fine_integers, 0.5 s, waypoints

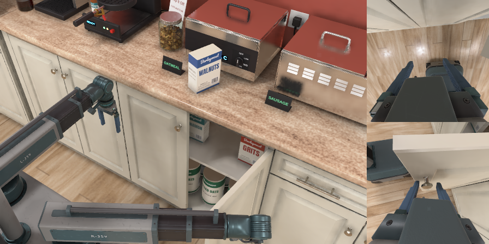R 377 -512 742, 17 55 -82, 95 -30 0, 46. L 586 174 699, 0 0 -100, 0 -100 0, 80. Camera -271 -770 1915, 61 39 -69, 54 -84 0
37702,-51177,74233,-21794,-15903,-6880,4569,58622,17413,69947,-31401,2,-19,8000

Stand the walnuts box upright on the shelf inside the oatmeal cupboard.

36997,-53500,74173,-21826,-15867,-6902,4569,58611,17419,69903,-31407,0,-33,8000
